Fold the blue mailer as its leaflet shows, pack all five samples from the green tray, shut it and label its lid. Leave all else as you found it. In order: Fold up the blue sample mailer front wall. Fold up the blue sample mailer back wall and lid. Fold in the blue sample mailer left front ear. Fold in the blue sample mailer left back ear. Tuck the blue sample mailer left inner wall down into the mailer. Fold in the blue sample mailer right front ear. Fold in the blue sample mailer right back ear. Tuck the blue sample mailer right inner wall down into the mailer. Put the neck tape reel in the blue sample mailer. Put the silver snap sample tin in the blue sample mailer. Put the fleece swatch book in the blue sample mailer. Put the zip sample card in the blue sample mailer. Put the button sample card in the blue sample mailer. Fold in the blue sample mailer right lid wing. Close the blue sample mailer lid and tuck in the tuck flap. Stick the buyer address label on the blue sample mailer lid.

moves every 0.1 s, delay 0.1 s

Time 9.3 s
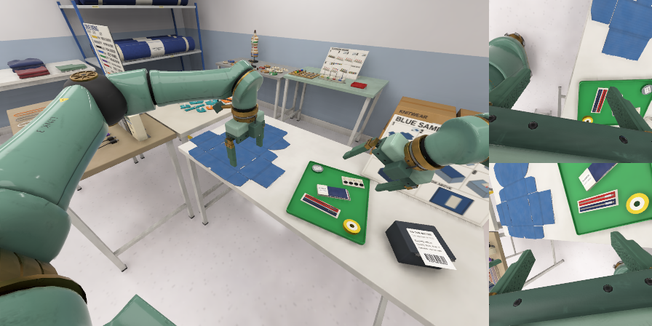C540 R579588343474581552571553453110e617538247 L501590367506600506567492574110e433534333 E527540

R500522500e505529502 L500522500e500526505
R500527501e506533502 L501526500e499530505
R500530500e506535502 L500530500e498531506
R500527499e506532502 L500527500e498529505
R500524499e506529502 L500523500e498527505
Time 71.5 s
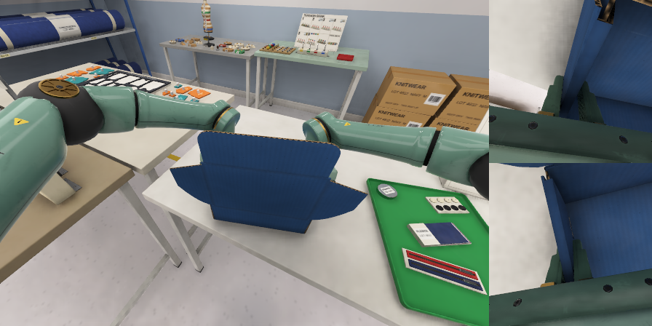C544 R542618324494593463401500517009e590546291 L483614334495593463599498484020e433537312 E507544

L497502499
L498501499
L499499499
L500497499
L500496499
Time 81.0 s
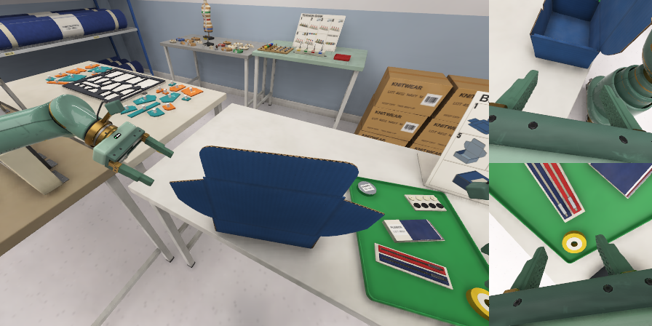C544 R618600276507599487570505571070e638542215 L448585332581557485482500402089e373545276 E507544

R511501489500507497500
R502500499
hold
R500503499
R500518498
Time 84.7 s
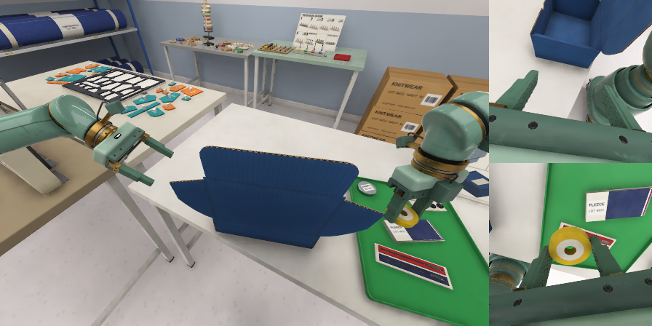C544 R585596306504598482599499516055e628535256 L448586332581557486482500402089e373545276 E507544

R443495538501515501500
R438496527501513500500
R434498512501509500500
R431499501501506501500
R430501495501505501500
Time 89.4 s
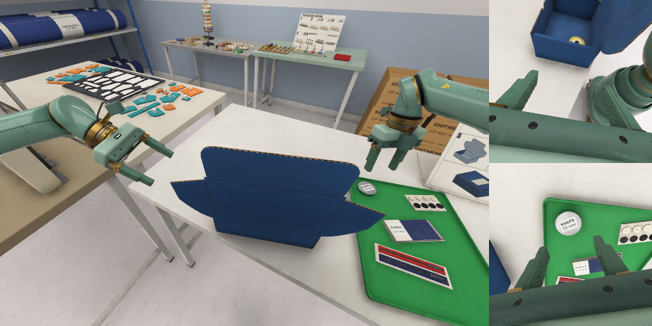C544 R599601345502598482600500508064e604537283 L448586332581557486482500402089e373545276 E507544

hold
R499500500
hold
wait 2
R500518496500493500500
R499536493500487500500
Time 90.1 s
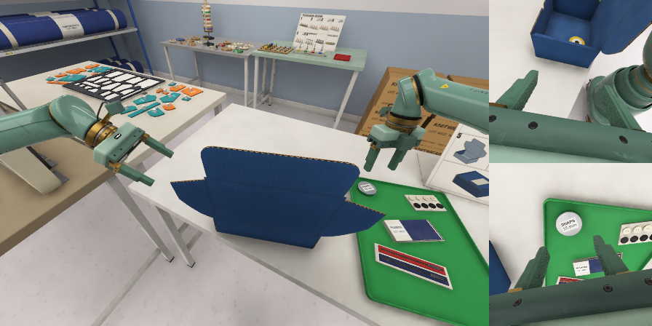C544 R598601345502598482600500509064e604538283 L448586332581557486482500402089e374545276 E507544

R500543493500488500500
R500538496501492500500
R500531498
R499524499
R500513499
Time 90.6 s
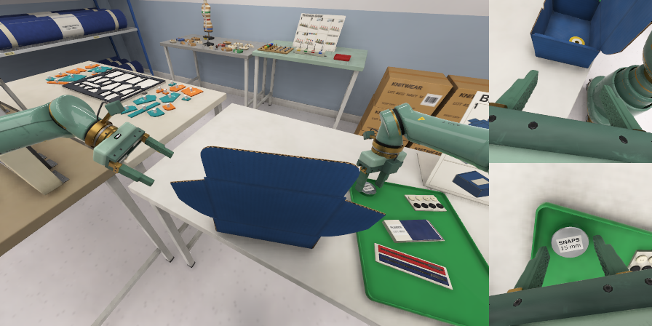C544 R598621343504598483597500524064e605547283 L448586332581557486482500402089e373545276 E507544

hold
hold
R500501500500500500473
hold
hold
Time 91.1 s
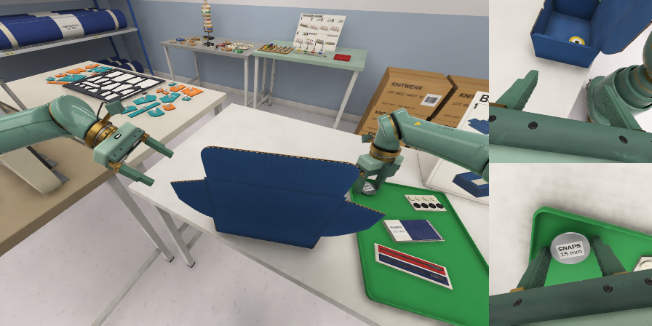C544 R598623343505598483597499524052e604549283 L448586332581557486482500402089e374545276 E507544

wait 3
R500500499
R500495499
R499487499
R500472499 L500499499
R500463499
R500472499
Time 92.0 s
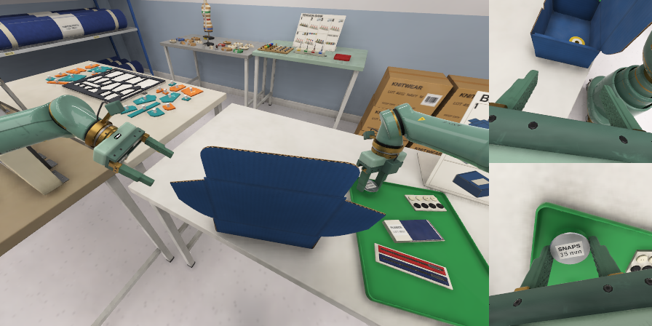C544 R598615343505599484597499524052e606543282 L448586332581557486482500402089e373545276 E507544

hold
R500499500
hold
R496497498
R477488490500502500500
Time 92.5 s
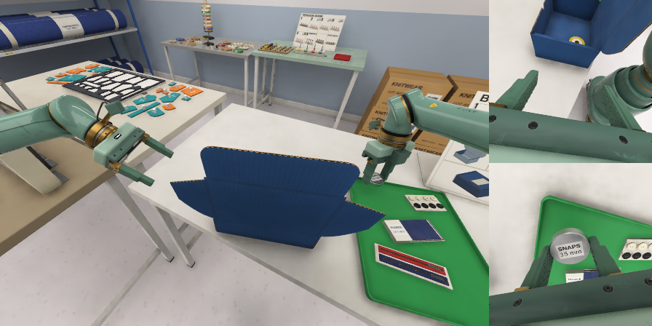C544 R598611343504598483597500524052e606542282 L448586332581557486482500402089e373545276 E507544

R455477482500505500500
R443473477500506500500
R440475475499507501500
R438482474499509501500
R438488475499511501500
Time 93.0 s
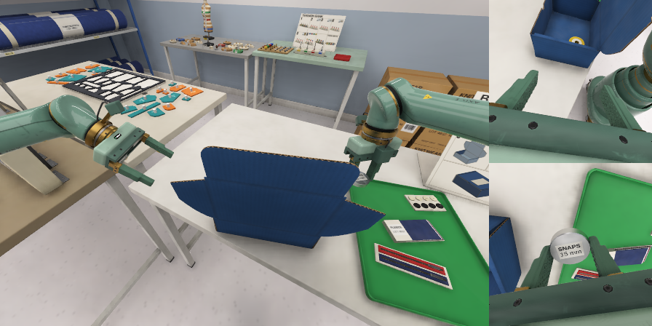C544 R577601335503599484599499516052e608537280 L448586332581557486482500402089e374545276 E507544

R436492475499512500500
R435493474499512500500e481509514
R435494474499512501500
R437496475500512501500
R441503476500511501500
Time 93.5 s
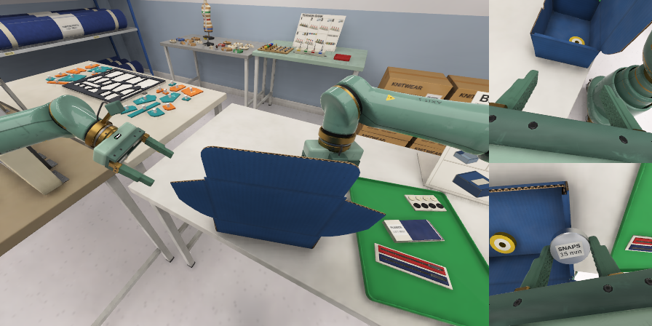C544 R544597322500599483600499496052e601539286 L448586332581557486482500402089e374545276 E507544

R448513479500510500500
R468529487499506501500
R486543493
R497547497500501501500
R500544498
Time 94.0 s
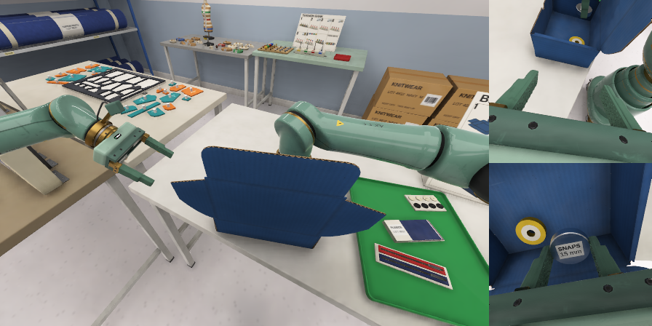C544 R523607313497598482598500482052e590549291 L448586332581557486482500402089e374545276 E507544

R500534499
R500524500
R500512500
hold
hold
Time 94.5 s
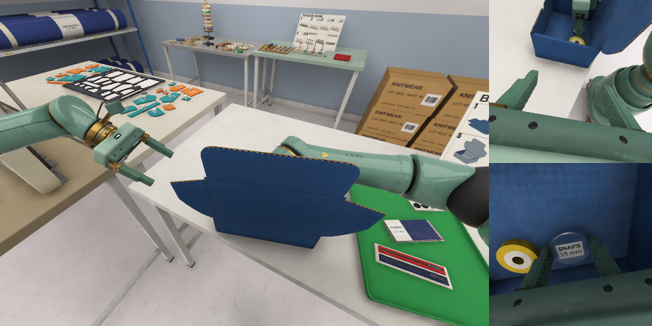C544 R523623313497598483598500482052e589558290 L448586332581557486482500402089e373545276 E507544

hold
R500500499500500500514
R500500499500500500513
hold
hold
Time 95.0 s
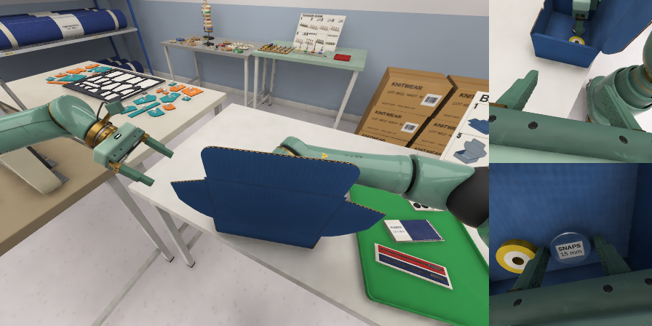C544 R523623313497599483598500482065e588558290 L448586332581557486482500402089e373545276 E507544

R501496500
R501473500
R502447502500499500530
R509436504500496500500
R520441506501491501500
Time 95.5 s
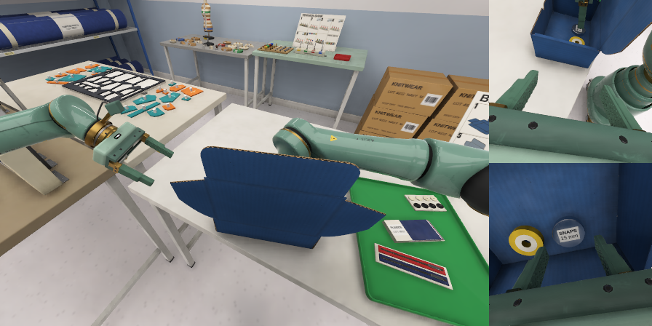C544 R524609314497599483599500483082e590552291 L448586332581557486482500402089e373545276 E507544

R540459509501483502500
R557480512502475502500
R566492514502471502500
R567496514502470502500
R568497512503469502500
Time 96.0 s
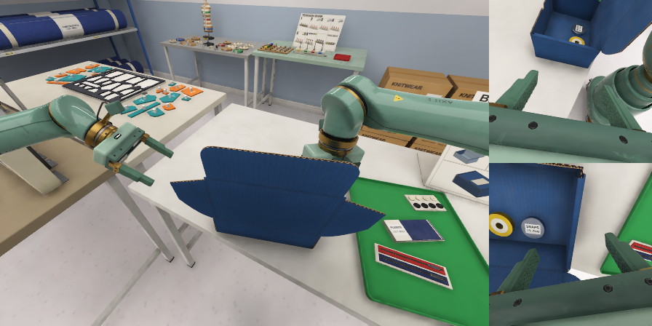C544 R549595320500599486598503521095e603537284 L448586332581557486482500402089e373545276 E507544

R567498508504467502500
R567502497504461502500
R565507486504456502500
R562509478505454502500
R560509476505454503500
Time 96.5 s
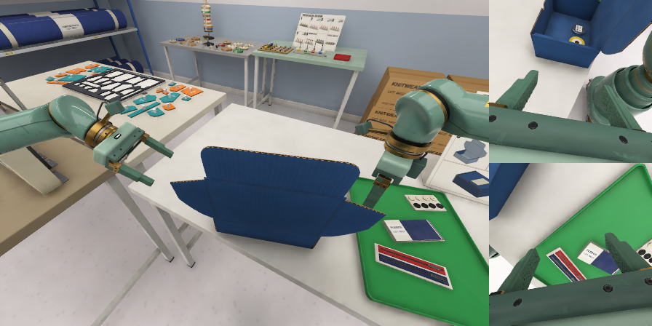C544 R583596319503600493562504578095e621533266 L448586332581557486482500402089e373545276 E507544

R560510475504453503500
R555509477504456502500
R535506485502472501500
R513502494500489500500
hold
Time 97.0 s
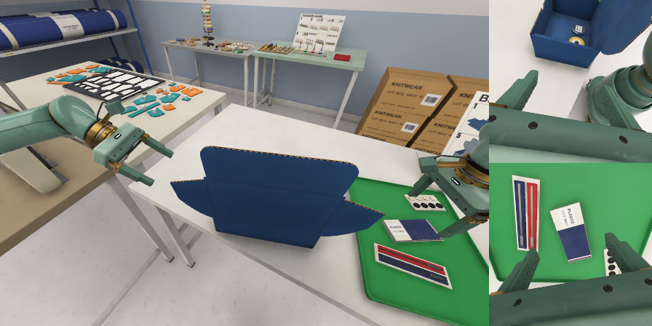C544 R608601309500600500499500600095e634536242 L448586332581557486482500402089e373545276 E507544

hold
R507517500500499500500
R514535500500498500500
R514543500500498500500
R509540501
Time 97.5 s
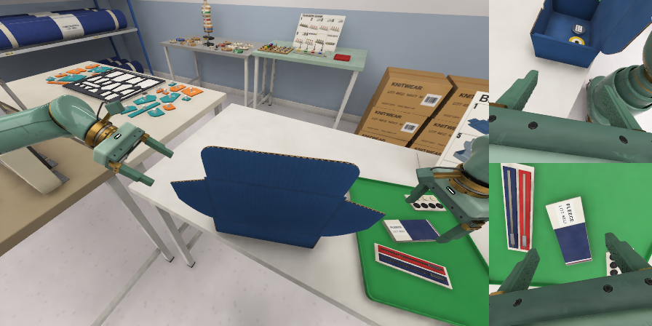C544 R611610309500600500497500600095e634538242 L448586332581557486482500402089e373545276 E507544

R504533500501499500500
R502526500
R501514500
R500504500
hold
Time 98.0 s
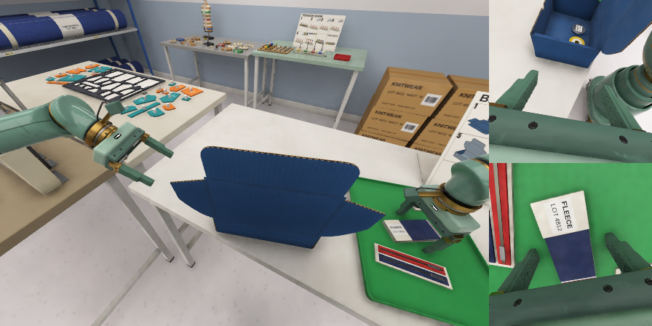C544 R613623309500600500495500600095e634543244 L448586332581557486482500402089e373545276 E507544

R500501499500500500460
R500501499500500500460
R500500500501500500461
hold
hold
hold
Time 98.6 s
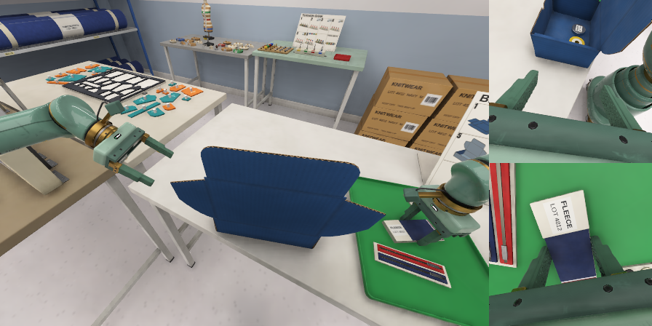C544 R613623309500600500495500600057e634543244 L448586332581557486482500402089e373545276 E507544

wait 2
R500497500
R500492500
R500480500
R500466499
R499466499
R499481499
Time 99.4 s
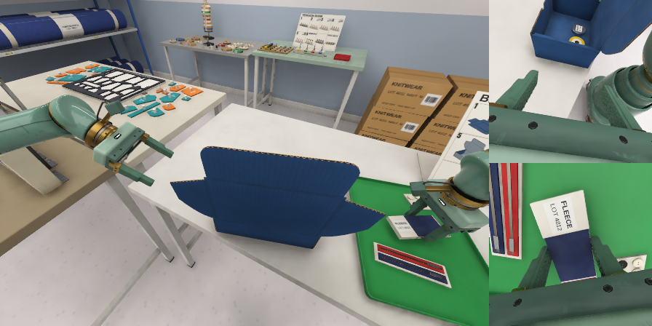C544 R613616309500600501495499600057e634541242 L448586332581557486482500402089e373545276 E507544

R500495500
hold
hold
hold
R478482507500502500500
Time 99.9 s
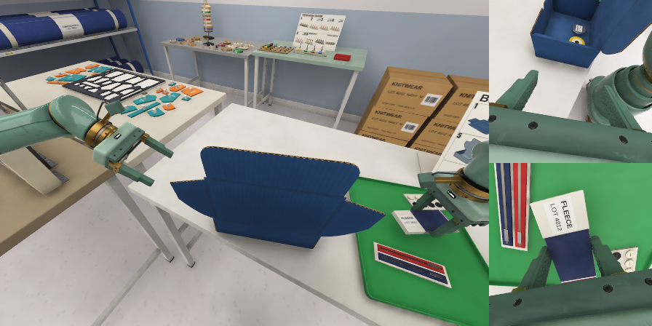C544 R613611309500600500495500600057e635539241 L448586332581557486482500402089e373545276 E507544

R456465515500505500500
R441463521499506500500e484482538
R436473522499507500500e479483543
R435483523500508500500
R434487523500508501500
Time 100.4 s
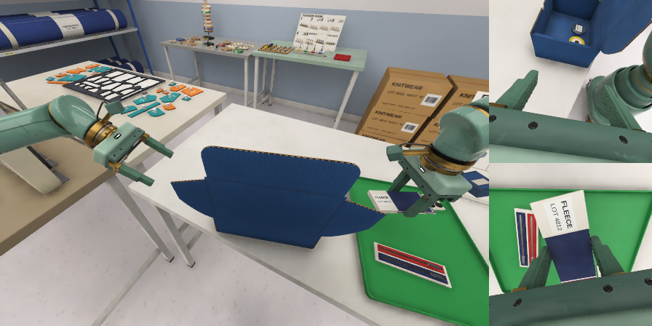C544 R592598317501600500504500600057e629533255 L448586332581557486482500402089e374545276 E507544

R432491520500506501500
R429494517501505501500
R429498513501504501500
R430500511
R429501511500501500500
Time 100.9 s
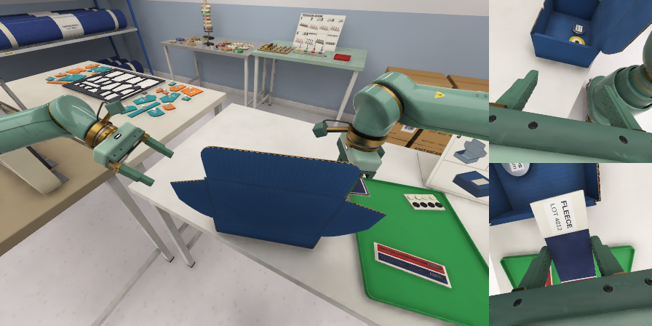C544 R556594326501600500515500599057e610531278 L448586332581557486482500402089e374545276 E507544

R428502511500502500500
R431507510
R438515508501501501500
R460530505
R482544502
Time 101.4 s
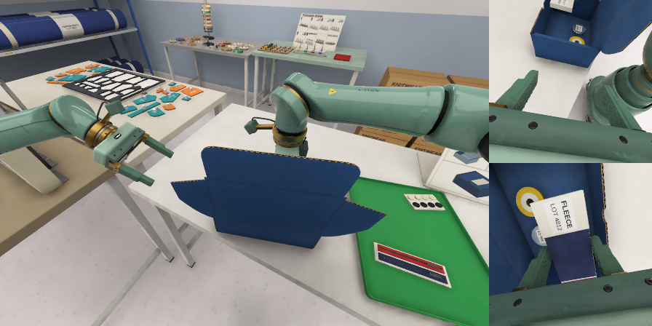C544 R518599332501600499518500598057e578536295 L448586332581557486482500402089e374545276 E507544

R497550500
R500549499
R501539499
R501527499
R501513500
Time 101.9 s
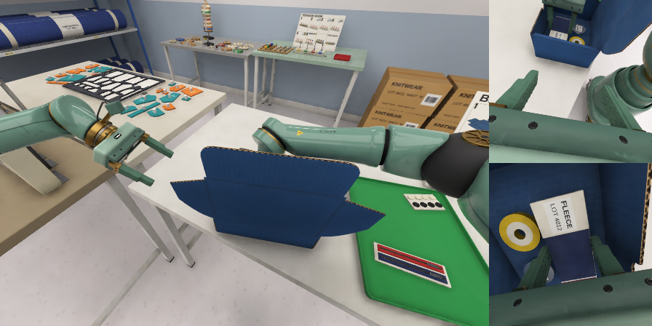C544 R516620332501600500518500598057e576548295 L448586332581557486482500402089e374545276 E507544

hold
hold
R501500499500501500500
hold
hold
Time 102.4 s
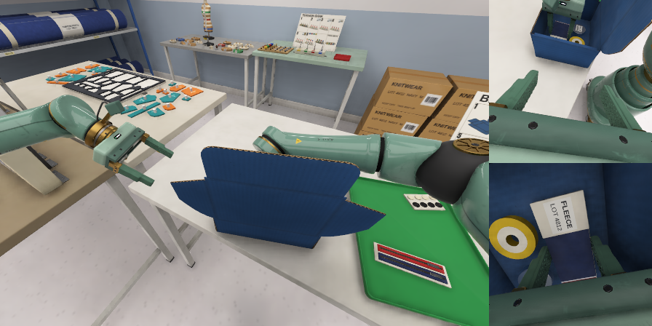C544 R516624332500600500518500598057e576550295 L448586332581557486482500402089e374545276 E507544

R500500500500500500516
hold
hold
R500501499
R500496499
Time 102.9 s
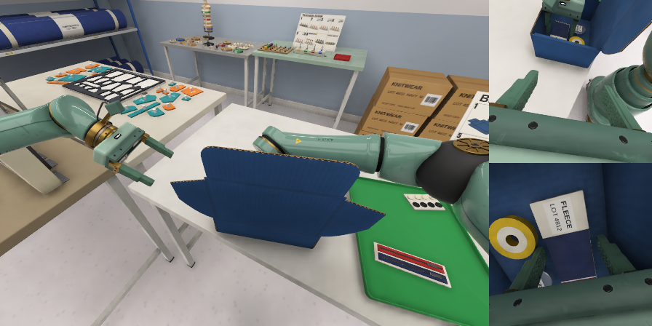C544 R516624332500600500518500598073e576550295 L448586332581557486482500402089e373545276 E507544

R500472500
R502446501500500500509
R509434500
R520440497
R540461493500502500500
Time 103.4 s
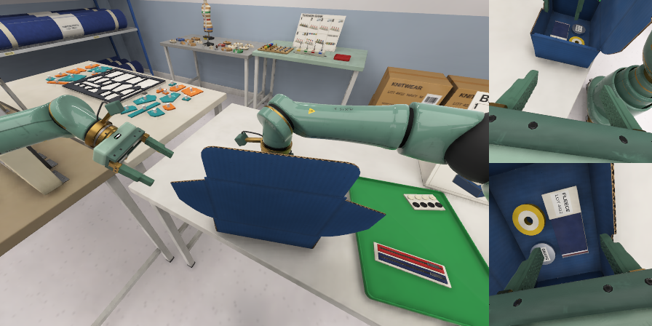C544 R518603332500600501518499598082e579539295 L448586332581557486482500402089e374545276 E507544

R557481488500503500500
R567493485499503500500
R568496484499503500500
R569497484499503500500
R569498482499504499500
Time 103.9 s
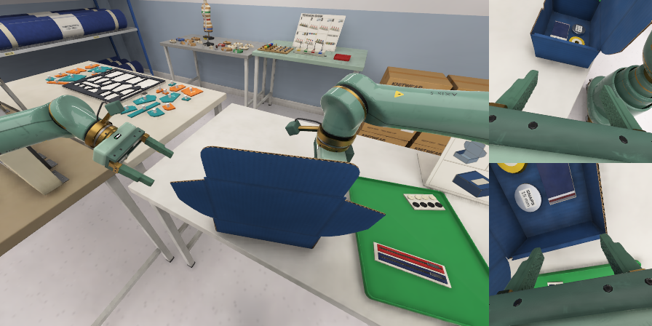C544 R552595325500600501524499597082e608531279 L448586332581557486482500402089e374545276 E507544

R563501474499504499500
R556504464499505499500
R549508453500506500500
R543511446500506500500
R540512443499506499500
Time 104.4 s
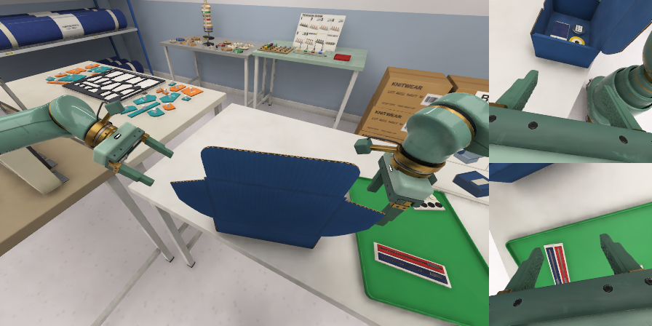C544 R580597306499600501532499595082e630534253 L448586332581557486482500402089e373545276 E507544

R538512446499506499500
R524508465499504500500
R509503486499502500500
hold
hold
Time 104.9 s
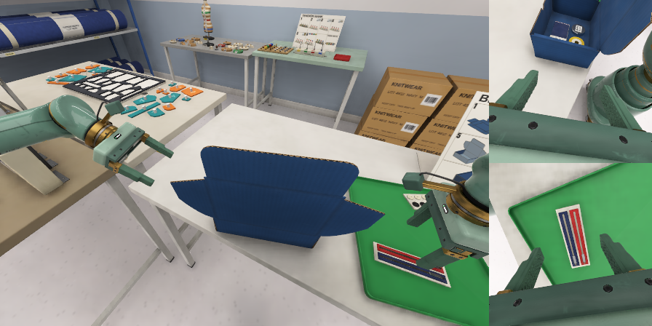C544 R590601291500600501538500593082e636538235 L448586332581557486482500402089e373545276 E507544

hold
hold
R501500499
hold
R501499499
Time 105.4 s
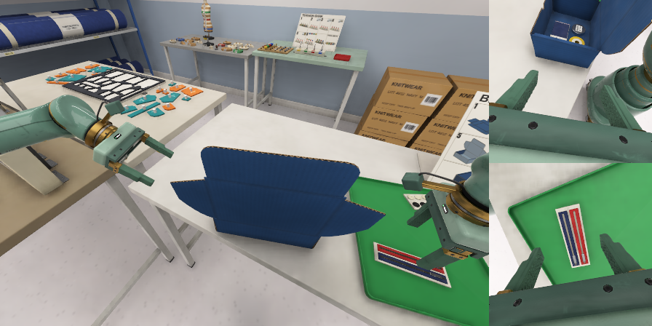C544 R591601291500600500538500593082e636538235 L448586332581557486482500402089e374545276 E507544

hold
hold
hold
R511517496500500500504
R521534493
R521542492500501500497
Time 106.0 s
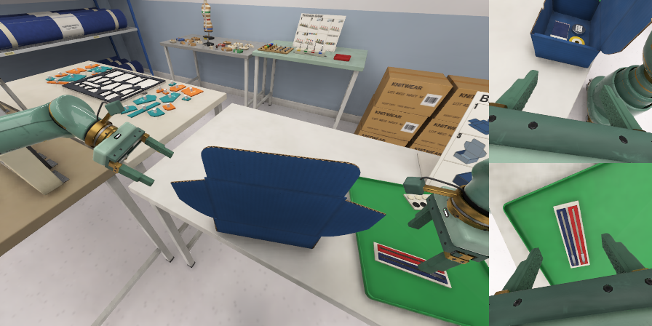C544 R594605290500600500538500593086e637538234 L448586332581557486482500402089e374545276 E507544

R515539495
R507534497
R502527499
R500515500
hold
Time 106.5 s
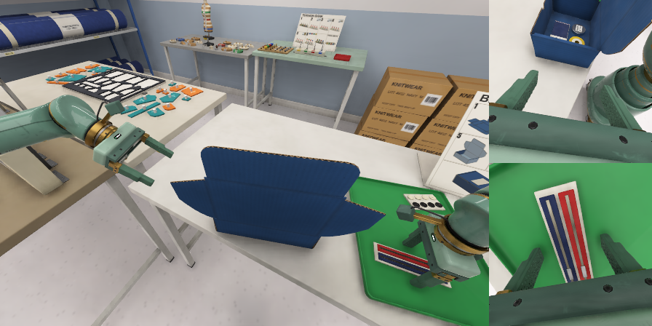C544 R599623289500600500538500592083e637544232 L448586332581557486482500402089e373545276 E507544

hold
R500501499500500500460
R500501499500500500460
R500501499500500500462
R500500500500500500518
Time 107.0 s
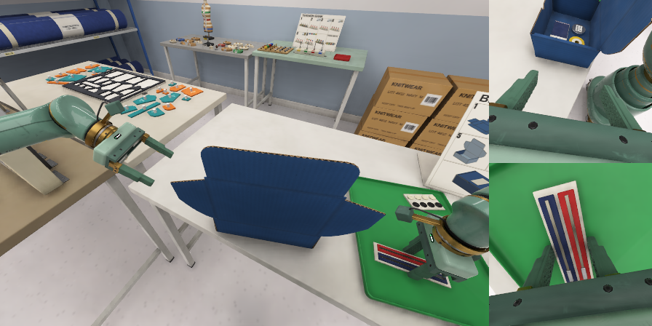C544 R599623289500600500538500592047e637544232 L448586332581557486482500402089e373545276 E507544

hold
hold
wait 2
R500499500501500500469
hold
hold
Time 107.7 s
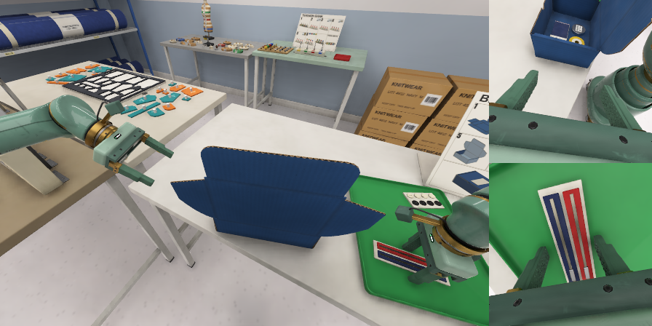C544 R599623289500600500538500592065e637544232 L448586332581557486482500402089e373545276 E507544

R500498499
R500493499
R500486500
R500473500
R499465499
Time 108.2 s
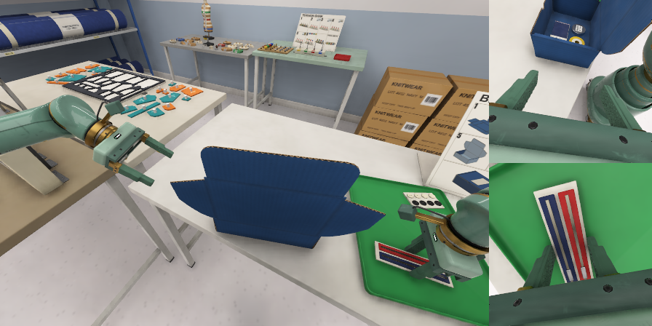C544 R599620289500600501538499592047e637543231 L448586332581557486482500402089e373545276 E507544

R499473499
hold
hold
hold
R486482516500498500500
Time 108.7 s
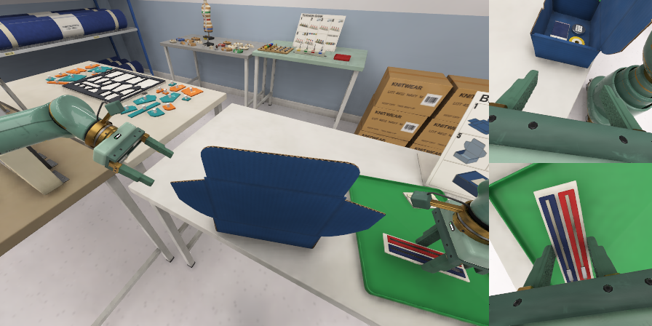C544 R599611289500600500538500592047e637542229 L448586332581557486482500402089e373545276 E507544

R470466533500495500500
R460466544500494500500
R457475547500493500500e478482560
R455482549500492501500
R453486548501493501500
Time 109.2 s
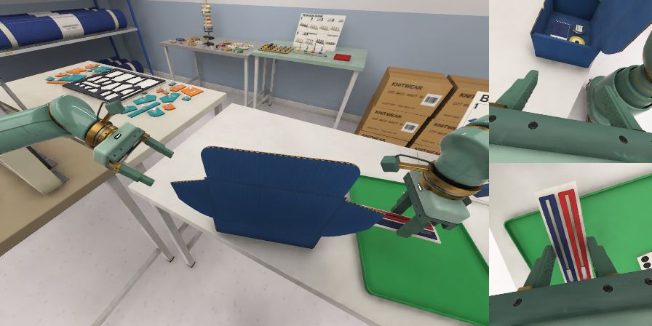C544 R584599305501600500531500595047e631536250 L448586332581557486482500402089e374545276 E507544

R447491541501494501500
R442494533501495500500
R436498524501496500500
R434500517
R432501514501499501500
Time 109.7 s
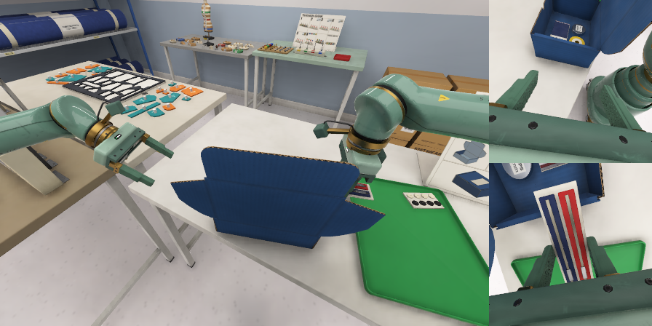C544 R556594325501600500521500598047e610532278 L448586332581557486482500402089e374545276 E507544

R432502513501499501500
R433506512501498501500
R438511512
R457526508501499500500
R479540503
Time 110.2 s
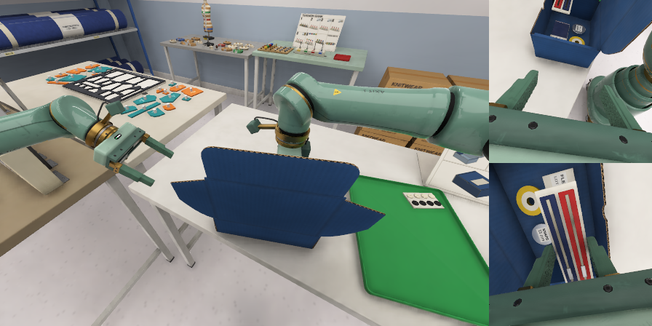C544 R519598332500600500518500598047e579536295 L448586332581557486482500402089e374545276 E507544

R495547500
R501546499
R501537499
R500525499
R501512499
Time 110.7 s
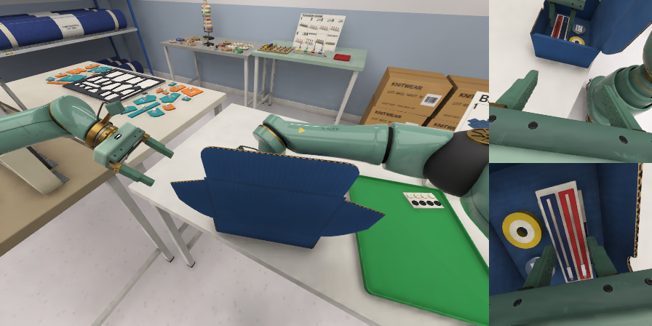C544 R516618332500600500518500598047e576547295 L448586332581557486482500402089e374545276 E507544

R501507499
hold
hold
R501507499500500500515
hold
